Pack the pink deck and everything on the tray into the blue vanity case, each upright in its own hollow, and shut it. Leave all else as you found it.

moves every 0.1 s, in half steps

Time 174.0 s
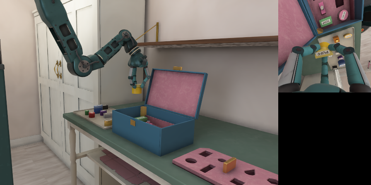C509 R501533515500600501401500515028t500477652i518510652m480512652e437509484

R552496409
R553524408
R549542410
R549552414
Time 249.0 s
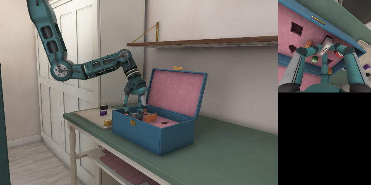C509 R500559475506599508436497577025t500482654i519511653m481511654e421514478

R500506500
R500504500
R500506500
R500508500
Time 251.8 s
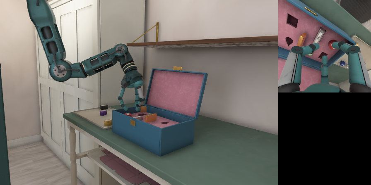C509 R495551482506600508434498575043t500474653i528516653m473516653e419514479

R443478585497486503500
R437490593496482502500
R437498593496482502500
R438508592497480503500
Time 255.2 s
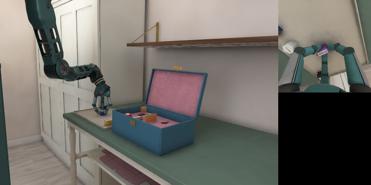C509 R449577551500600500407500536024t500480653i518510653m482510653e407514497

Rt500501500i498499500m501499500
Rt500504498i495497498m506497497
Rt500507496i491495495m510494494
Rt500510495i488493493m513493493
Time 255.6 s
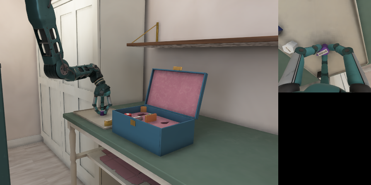C509 R449577551500600500407500536022t500481653i517510653m483510653e407514497

hold
R501490498
R503472497i490494495
R512456489
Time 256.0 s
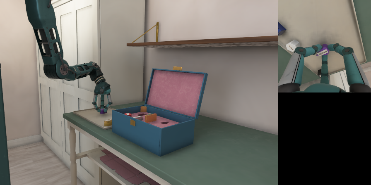C509 R449573550500600500407500536021t500481652i516509652m484509653e407514496

R525444474
R542444457
R558452441
R567460431
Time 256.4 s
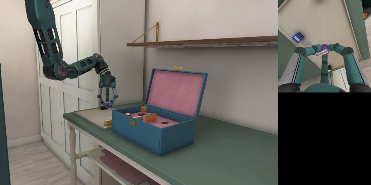C509 R458563542499600500407499536021t500481652i516509652m484509653e408515492

R568464429
R570466431
R570466431498498499500
R570464431
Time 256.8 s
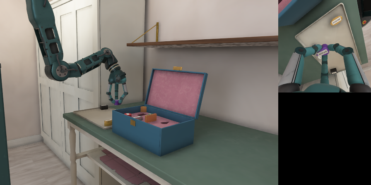C509 R475555525499600500406499535021t500481652i516509652m484509653e411515488

R570464431
R568466429
R568468429
R571474429
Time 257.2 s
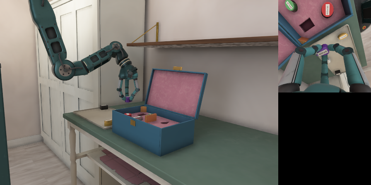C509 R490547509499600500406500535021t500481652i516509652m484509653e418514487

R572484428500498500500
R572492425
R572496425
R573498426
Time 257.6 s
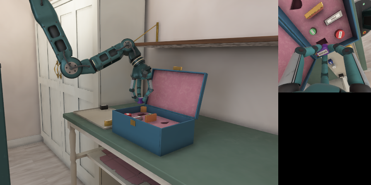C509 R505546493499600500406499534021t500481652i516509652m484509653e428511484

R573500426
R572502425
R572506425
R567518431
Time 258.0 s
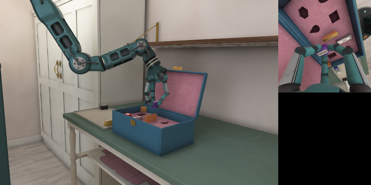C509 R519546479499600500406499534021t500481652i516509652m484509653e440506479

R559532440500498497500
R543542455
R522544477
R508536494
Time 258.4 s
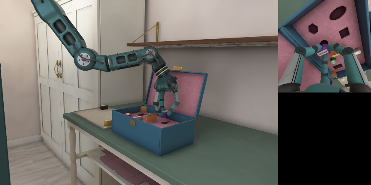C509 R529556468499600500406499534021t500481652i516509652m484509653e447502475

R501518498
hold
hold
hold
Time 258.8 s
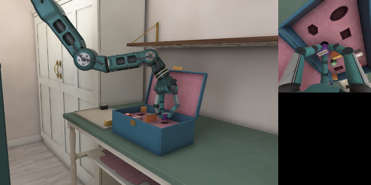C509 R529557468500600500406500534021t500481652i516509652m484509653e447502475

R500506503499500502500
R502512501
R500512500497500500500
R500510500
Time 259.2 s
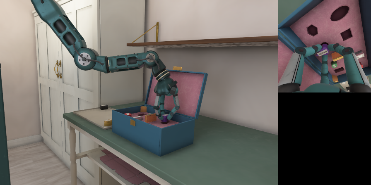C509 R529559468499600499406500534021t500481652i516509652m484509653e447502476

R500510500
R500508500
R500508500
R500510500
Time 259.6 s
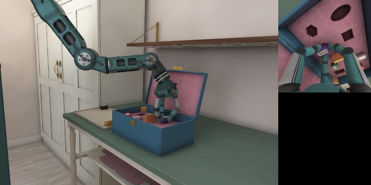C509 R529561468499600499406500534021t500481652i516509652m484509653e447502476

R500510500
R500508500
hold
R500502500
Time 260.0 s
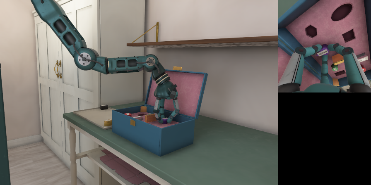C509 R529563468499600499406500534021t500481652i516509652m484509653e447502476

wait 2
Rt500506497i492495496m509494495
R500502500t500502499i497498499m503498499
R500500500t500499500i501500500m499500500
R500496500t500499500i501501500m499501500
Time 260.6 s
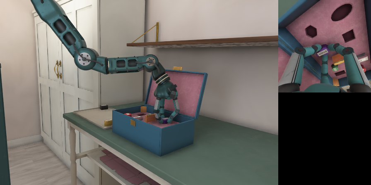C509 R529562468499600499406500534023t500480653i517510653m483510653e447502476

R499482502t500498500i502501500m498501500
R493466505t500498500i502501500m498501500
R474450515500504500500t500495500i505503500m495503500
R454444526500510500500t500494500i505503500m494503500
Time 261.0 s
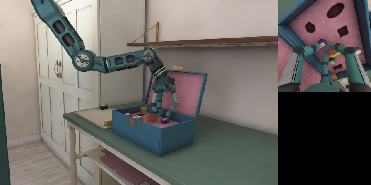C509 R526554470500600499407500536031t500476653i520512653m480512653e445503476

R434454541500520500500
R418472551501530498500
R412488554501536498500
R418496551501538498500
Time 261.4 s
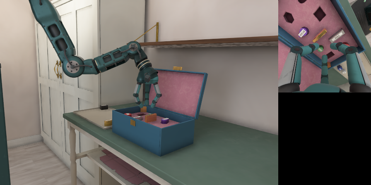C509 R509549481502600499417502555038t500473653i523514653m476514653e432510481

R423500547503538500500
R427502546504538498500
R428502544504538498500
R428502544503538500500
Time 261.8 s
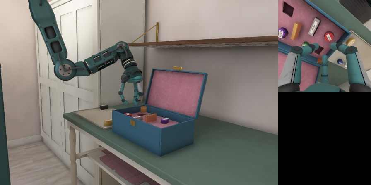C509 R495549489504600501433502574038t500473653i523514653m476514653e421513483

R424502546503538500500
R422506549503536500500
R419524549503534500500
R419544549503530500500
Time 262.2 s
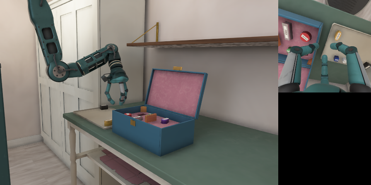C509 R478551500506600502455501589038t500473653i523514653m476514653e412515484

R430562543503522500500
R445574534502516501500
R466572521502508501500
R484560510502504501500
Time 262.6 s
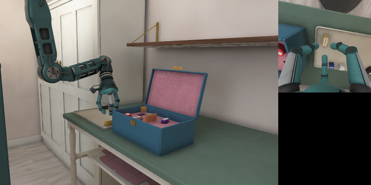C509 R466565507506600502467500594038t500473653i523514653m476514653e405517482

R495534503
R499512502
hold
hold
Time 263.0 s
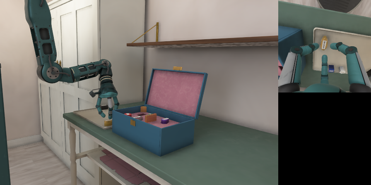C509 R465570508506600502468500595038t500473653i523514653m476514653e405517482

R503508500
R506518500501500498500
R504524501
R500526500
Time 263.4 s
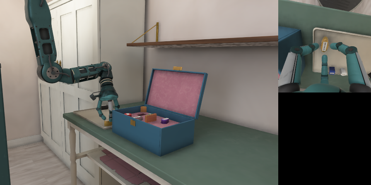C509 R466574508506600503468499595038t500473653i523514653m476514653e405517481

R500522500
R500516500
hold
R500502500
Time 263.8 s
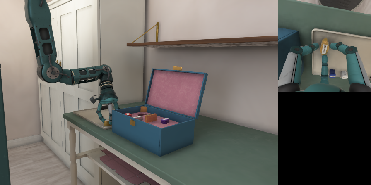C509 R466577508507600503468499595038t500473653i523514653m476514653e405517482

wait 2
R500500500t500505500i495497500m505497500
hold
Rt500505500m505497500
Rt500505500i495497500m506497500
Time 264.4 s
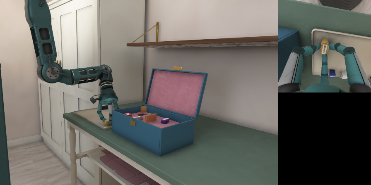C509 R466577508507600503468499595028t500477653i519511653m480511653e405517482

Rt500505500i495497500m506497500
Rt500501499i498499499m503498498
Rt500504498i494497497m506496496
Rt500508496i490494494m510494494
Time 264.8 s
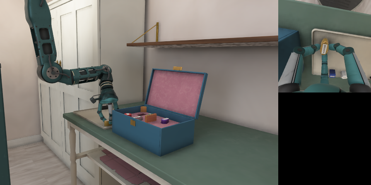C509 R466577508507600503468499595025t500478653i518510653m482510652e405517482

Rt500510496i489493494m511493494
hold
R500490500
R501472498i491494496m509494496
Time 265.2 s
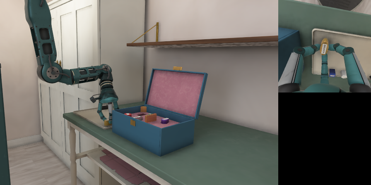C509 R466575508506600503468499595024t500479652i517510652m483510652e405517482

R505450494
R513432488
R524418475498498499500
R533414465
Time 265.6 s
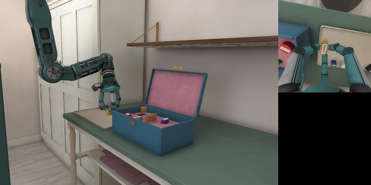C509 R469562505507600503467500594024t500479652i517510652m483510652e406516482

R543418455501498498500
R553426448
R560446438i491493495m509494496
R567472431499500502500i491493495m509494496
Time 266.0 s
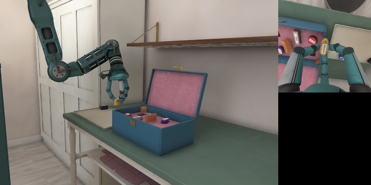C509 R481546492507600504466499594024t500479652i517510652m483510652e414515483

R571490426497500503500i491493495m509494496
R573496426t500510496i492493496m509494496
R573500423i492493496m508494496
R573500423i492493496m508493496
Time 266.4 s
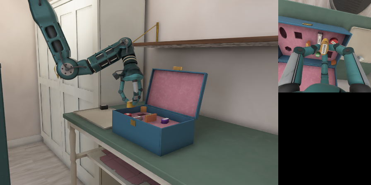C509 R497546475506600503466499594024t500479652i517510652m483510652e426512481

R573502423i492493496m508493496
R575504424i492493496m508493496
R573506426i492493496m508493496
R573510426i492492495m508493496
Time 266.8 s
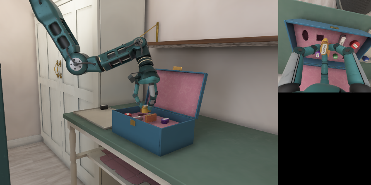C509 R513546458505600503466499594024t500479652i517510652m483510652e439507476

R568518429500498497500i492492495m508493496
R562530437i492492495m508493496
R546540455i492492496m508493496
R526544475i492492496m508493496
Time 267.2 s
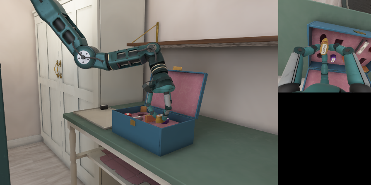C509 R525553446506600503465499594023t500479652i517510652m483510652e449500470

R509536492i492492496m508493496
R503518500i492492495m508493496
Ri492492495m508493496
Rt500510495i492492495m507493496
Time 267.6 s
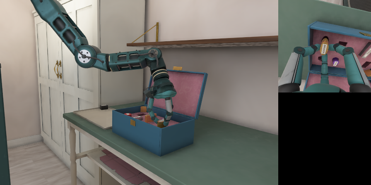C509 R526557445507600503466499594023t500479652i517510652m483510652e450499469

Ri492492495m507493496
R499502502498500499500t500510496i493492496m507493496
R500506503i493492495m507493496
R500510503497500500500i493492495m507493496
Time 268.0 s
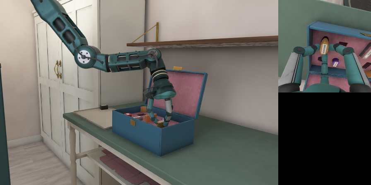C509 R526558446507600502466500594023t500479652i517510652m483510652e450499469

R500510503i493492495m507493496
R500510500i493492496m507493496
R500510500i493492496m507493496
R500508500i493492496m507493496
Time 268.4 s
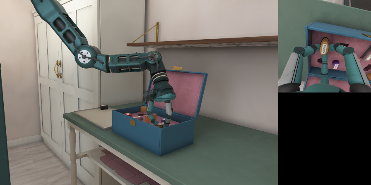C509 R526560446507600501466501594024t500479652i517510652m483510652e450499470

R500508500i493492496m507493496
R500508500i493492496m507493496
R500510500t500510495i493492496m507493496
R500508500i493492496m507493496
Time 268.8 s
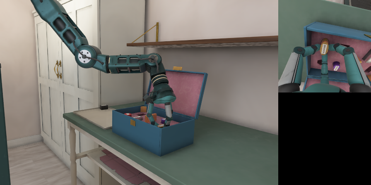C509 R526562446507600501466501594023t500479652i517510652m483510652e450499470

Ri493491496m506493496
Rt500510496i493491496m506493496
Ri493491496m506493496
Ri493491496m506493497
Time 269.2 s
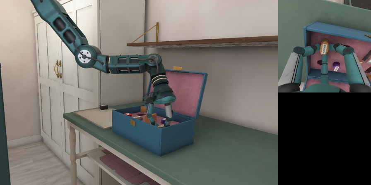C509 R526562446507600501466501594024t500479652i517510652m483510652e450499470

Rt500505498i496496498m503496498
R500502500t500500499i499500500m500500501
R500500500t500499500i501500500m499500500
Rt500499500i502501500m499501500
R499488502t500498500i502501500m498501500
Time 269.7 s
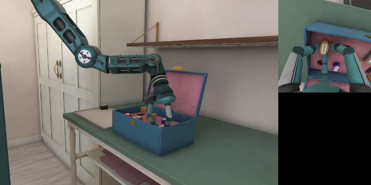C509 R526562446507600501466501594027t500477652i518511652m482511652e450499470

R497474503t500498500i503501500m497502500
R493460515t500497500
R484450534t500499500i503502500m497502500
R472454558t500499500
